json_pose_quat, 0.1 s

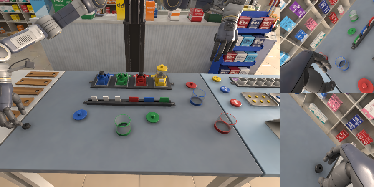R 660 -414 48, 0 0 -100, 97 25 0, 40, tips 15 19 124, 24 74 126, 6 75 125, -10 40 66, -21 39 59. L 425 373 203, 0 0 -100, -93 36 0, 29, tips 15 -25 125, 23 -69 126, 6 -69 125, -10 -40 66, -21 -39 60. Base. Camera 982 36 445, -77 1 -64, 0 100 2
{"right": {"position": [0.660, -0.414, 0.048], "rotation": [0.002, -0.614, -0.789, -0.001], "gripper": 0.040, "thumb": [0.015, 0.019, 0.124], "index": [0.024, 0.074, 0.126], "middle": [0.006, 0.075, 0.125], "ring": [-0.010, 0.040, 0.066], "little": [-0.021, 0.039, 0.059]}, "left": {"position": [0.425, 0.373, 0.203], "rotation": [0.002, 0.567, -0.824, 0.001], "gripper": 0.029, "thumb": [0.015, -0.025, 0.125], "index": [0.023, -0.069, 0.126], "middle": [0.006, -0.069, 0.125], "ring": [-0.010, -0.040, 0.066], "little": [-0.021, -0.039, 0.060]}, "base": [0.000, 0.000, 0.000]}

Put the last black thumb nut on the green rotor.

{"right": {"position": [0.661, -0.413, 0.047], "rotation": [0.002, -0.615, -0.789, 0.000], "middle": [0.006, 0.074, 0.125]}, "left": {"thumb": [0.016, -0.025, 0.125], "middle": [0.006, -0.068, 0.125], "little": [-0.021, -0.039, 0.059]}}
